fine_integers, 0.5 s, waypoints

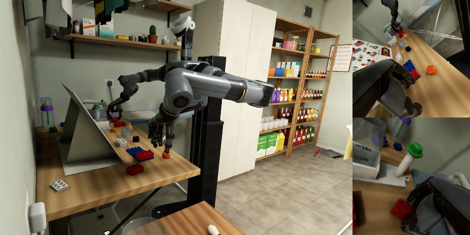R 423 -242 28, 0 0 -100, 93 -37 0, 40, tips 17 19 124, 26 75 125, 6 75 124, -13 40 67. L 314 458 89, 1 0 -100, -24 97 0, 43, tips 17 -17 124, 26 -76 125, 6 -76 125, -13 -41 67. Base. Camera 512 1094 347, -35 -91 -23, -94 35 5
42295,-24221,2820,25951,17659,9,4007,1705,1855,12390,2611,7518,12452,560,7505,12436,-1309,4015,6686,31436,45769,8887,-3806,31119,-26,4313,1653,-1653,12363,2620,-7610,12457,560,-7623,12468,-1313,-4054,6651,0,0,0

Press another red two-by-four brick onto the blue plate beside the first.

42285,-24236,2267,25937,17657,32,1390,1709,2701,12394,2567,6653,12451,560,6514,12437,-1313,4040,6731,31387,45753,8886,-3803,31117,-27,4310,1649,-1601,12364,2640,-7563,12454,560,-7596,12468,-1333,-4052,6663,1,1,1
